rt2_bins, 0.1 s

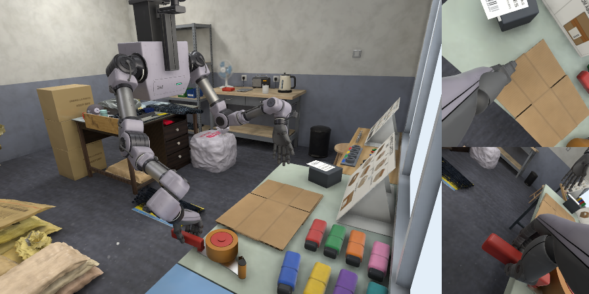R 488 -372 32, 0 0 -100, -11 99 0, 17, tips 15 29 124, 22 61 126, 5 62 125, -12 62 122, -31 61 110. L 574 170 189, 8 -91 -40, -18 -41 90, 30, tips 56 -104 74, 30 -143 97, 5 -153 102, -20 -144 98, -44 -122 85. Base. Camera 1058 -900 646, -57 75 -35, 80 59 -3

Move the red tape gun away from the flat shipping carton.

0 121 122 128 128 128 128 248 128 128 128 128 128 128 128 128 128 128 128 128 128 128 128 128 128 128 128 128 128 178 128 128 128 128 128 128 128 128 128 128 128 128 128 128 128 128 128 128
